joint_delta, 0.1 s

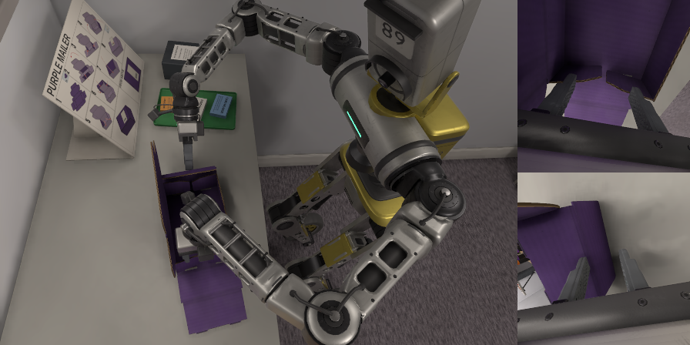R joints 78 57 -91 100 109 -50 36, 466 -150 71, 12 61 -78, -2 -79 -62, 42. L joints 85 31 -90 91 86 -87 -33, 473 119 77, 1 0 -100, -100 5 -1, 74. Torso joints 366. Base. Camera 495 418 892, -21 -50 -84, -96 27 8

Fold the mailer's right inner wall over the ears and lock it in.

R515461481526419535602499 L486499491496490515501501 T499 B500500500
